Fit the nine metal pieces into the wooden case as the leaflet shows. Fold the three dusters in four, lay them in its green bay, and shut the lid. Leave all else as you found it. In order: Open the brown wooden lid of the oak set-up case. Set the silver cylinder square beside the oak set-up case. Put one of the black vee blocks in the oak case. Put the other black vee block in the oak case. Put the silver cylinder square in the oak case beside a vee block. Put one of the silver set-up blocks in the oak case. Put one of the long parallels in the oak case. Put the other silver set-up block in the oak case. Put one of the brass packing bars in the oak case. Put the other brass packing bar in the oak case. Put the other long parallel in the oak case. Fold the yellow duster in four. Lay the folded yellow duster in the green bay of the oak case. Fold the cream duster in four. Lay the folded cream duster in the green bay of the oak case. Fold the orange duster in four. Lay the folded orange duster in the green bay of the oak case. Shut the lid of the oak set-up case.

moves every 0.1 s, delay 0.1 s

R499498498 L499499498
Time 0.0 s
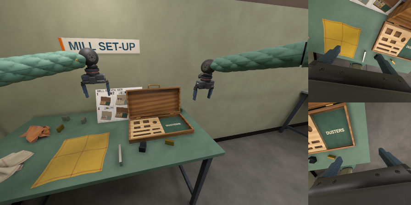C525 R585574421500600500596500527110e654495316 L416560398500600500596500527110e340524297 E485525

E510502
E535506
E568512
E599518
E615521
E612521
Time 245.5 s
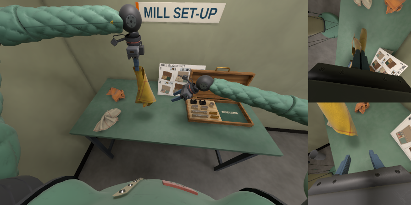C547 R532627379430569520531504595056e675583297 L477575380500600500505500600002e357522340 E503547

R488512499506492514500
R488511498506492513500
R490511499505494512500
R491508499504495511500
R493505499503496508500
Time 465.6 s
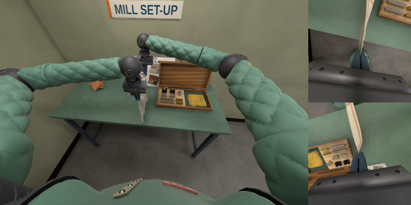C547 R484608419498599486401500510002e594561361 L477608356501599514599501489002e353566339 E503547

L502499499
hold
hold
hold
hold
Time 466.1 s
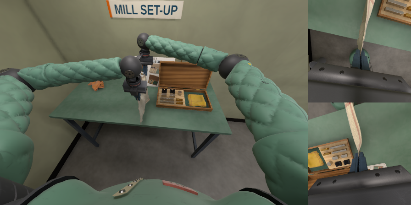C547 R484608419498599486401500510002e594561361 L478608356501599514599501489002e353566339 E503547

hold
hold
hold
hold
hold
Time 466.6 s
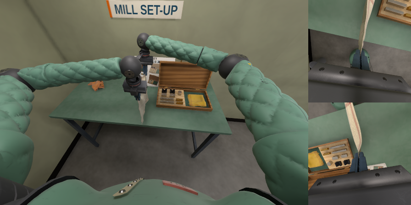C547 R484608419498599486401500510002e594561361 L478608356501599514599501489002e353566339 E503547

hold
hold
hold
R499501499 L499501499
R497505499 L497505499
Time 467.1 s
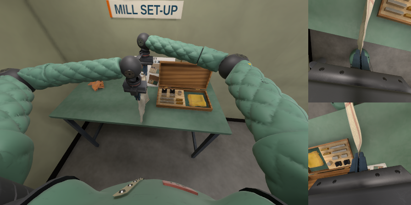C547 R484608419498599486401500510002e594561361 L478608356501599514599501489002e353566339 E503547

R495510499 L495510499
R492512500500500499500 L492513499500499500500
R488515500 L488515500
R484516501 L484516500
R482516501 L482515501
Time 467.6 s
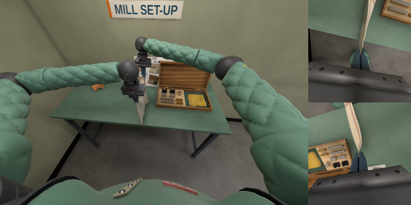C547 R480614419499599486401501510002e590564362 L474614357501599514599500490002e349569335 E503547

R481514501 L481514501500500500500
R481514501 L481514500
R481514502e472508503 L481514500
R482515502e471508503 L482514501
R482514502e472508502 L482515501
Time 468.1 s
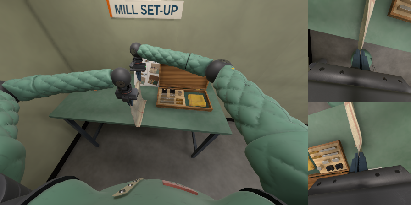C547 R471622421499599486401501510002e581568363 L464622358501599514599500490002e341572325 E503547

R482516501 L482516501
R482516501 L482516501
R483516500 L483516501
R483515501 L483516500
R483516501 L483516500e487500483
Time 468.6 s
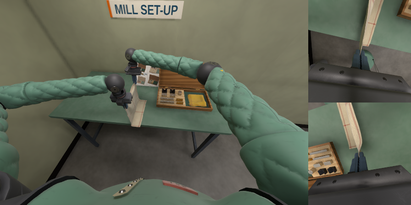C547 R461631422499599486401501510002e571572364 L454631359501599514599500490002e334574315 E503547

R483516500 L482516501
R483517500 L483516501
R482517500 L483517500
R483516501 L483517501
R483516501 L483517501
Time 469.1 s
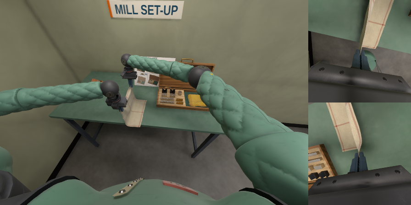C547 R452641423499599486401501510002e560577363 L445640360501599514599500490002e328574307 E503547

R484517500 L484517501
R484517500 L484516500
R487514501e468507496 L486514500
R488511500e470505496 L488511500
R492508500 L491508500
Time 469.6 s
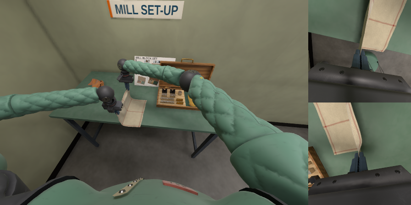C547 R443650424499599486401501510002e549581362 L436650361501599514599500490002e324575299 E503547

R494506499 L494506499
L498502499
hold
R502498499
hold
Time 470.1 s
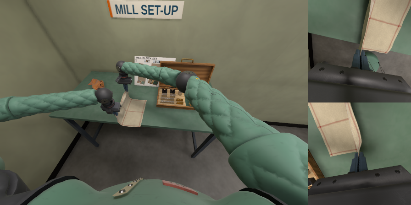C547 R440653425499599486401501510002e546582361 L433653361501599514599500490002e323575297 E503547

hold
L501499499
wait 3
R504499498500500501500 L504499498500500501500
R507499498500499503500 L507499498500500502500
R511500498501499504500 L511500498500500504500
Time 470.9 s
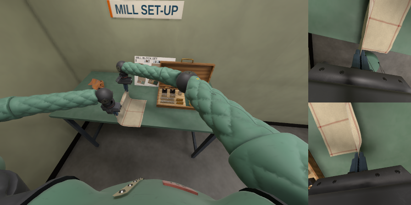C547 R441653425498599486401500510002e547582361 L434653361501599514599501490002e323576297 E503547

R514501497501500506500 L515501498501500505500
R518503497501500507500 L518503497501500507500e517509526
R521504496500500508500 L520505496501500508500e520511529
R521506496500500508500 L521506496501500508500e522512530
R520507496501500508500 L520508496501500507500
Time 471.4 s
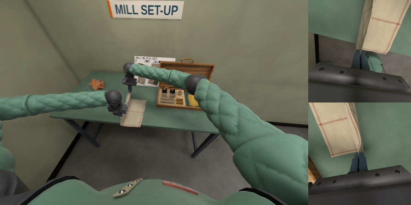C547 R449655424487598487401489510002e560586361 L442655360490598515599511489002e330580308 E503547

R519508496501500507500 L519509497501500507500
R519509496501500507500 L519510497501500507500
R518510496500500507500e518514494 L518510496501500507500
R520511497501500507500 L518511496501500507500
R519512496501500507500 L518512497501500507500
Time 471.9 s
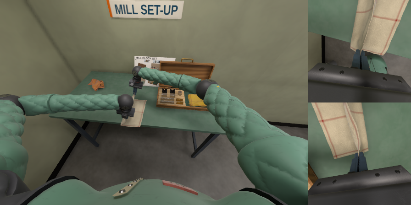C547 R457660422475596488403476510002e575593359 L450661359478596517597524490002e341587320 E503547

R518513497501500507500 L518512497501500507500
R517511497500500507500 L517512497500500507500
R518513497500500507500 L517513497500500507500e527512521
R516513497501500507500 L516513497501500506500e527511519
R517514497501500506500 L517514497501500506500
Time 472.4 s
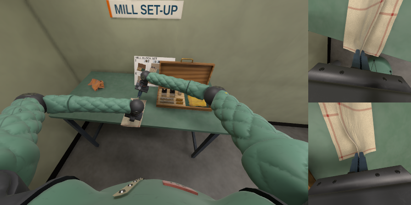C547 R466668421464593489407465509002e588601354 L459668358467593517593535490002e353594331 E503547

R516514496501500506500 L516514497501500506500
R516514497501500506500 L515514497501500506500
R514513497501500505500 L513513497501500505500
R512510498500500505500 L512511497500500504500
R509507498500500504500 L509507498500500503500e516502510
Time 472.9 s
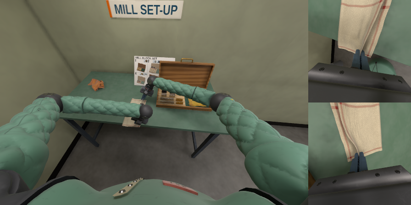C547 R473676420455589491411456509002e597609348 L465675357458589518589544491002e365600338 E503547

R507505498 L507505498501500503500e514495512
Le509495508
hold
hold
hold
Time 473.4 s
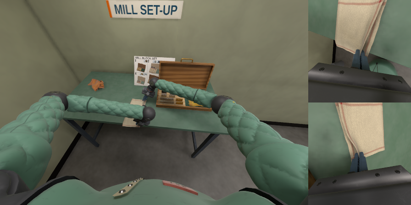C547 R475678420452587491412453509002e599611346 L467678357455587519588547491002e370600342 E503547

R501499499500500500528 L501499499500500500528
hold
hold
L501498499
hold
